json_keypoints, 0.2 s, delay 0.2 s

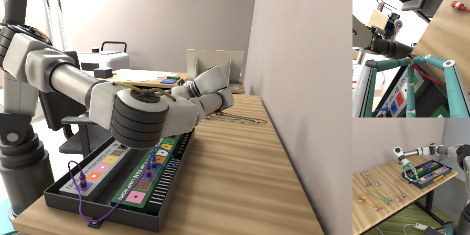R 430 -176 64, -64 56 -53, 40 -35 -85, 8, tips 0 -8 198, 10 5 199, -11 5 199. Base. Camera 187 -887 346, 44 82 -36, 89 -46 2
{"arm": {"points": [506.1, -243.6, 127.9, 424.0, -171.5, 76.4, 435.2, -181.4, 52.5], "thumb": [0.0, -8.2, 198.3], "index": [10.3, 4.6, 199.0], "middle": [-11.1, 4.8, 199.4]}, "base": [0.0, 0.0, 0.000]}

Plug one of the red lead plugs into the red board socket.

{"arm": {"points": [506.4, -242.6, 112.9, 423.6, -170.0, 62.8, 436.3, -181.0, 35.9], "thumb": [0.0, -9.6, 198.3], "index": [11.6, 5.3, 199.1], "middle": [-12.2, 5.4, 199.4]}, "base": [0.1, -0.1, 0.000]}
